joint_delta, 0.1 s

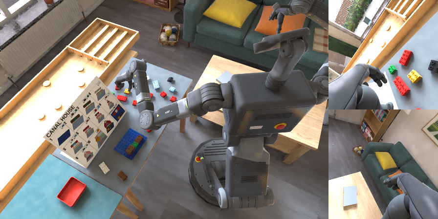R joints 100 47 -65 114 -106 101 -119, 453 -182 421, 0 0 -100, 100 0 0, 96, tips 15 -12 123, 21 106 124, 4 106 125, -13 107 122, -28 104 102. L joints 0 54 18 94 16 -93 44, 337 656 125, -24 12 -96, -45 -89 1, 43, tips 15 -18 124, 24 -76 125, 7 -76 125, -10 -40 66, -21 -39 60. Torso joints 313. Base. Camera -509 416 1207, 53 1 -85, -5 -100 -4

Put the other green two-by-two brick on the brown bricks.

L658519383328480560464501t500500500m500500500r500500499l500500500 B500500500
